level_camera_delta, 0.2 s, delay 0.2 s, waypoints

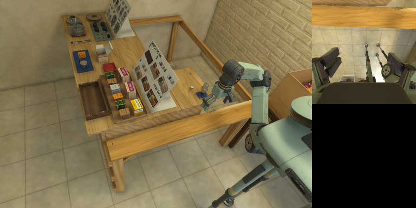R 391 776 662, 0 100 0, 92 0 39, 120. Base. Camera 1048, 8 77 64, 99 -10 0

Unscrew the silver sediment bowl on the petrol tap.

R501499498500500500501 B507500500
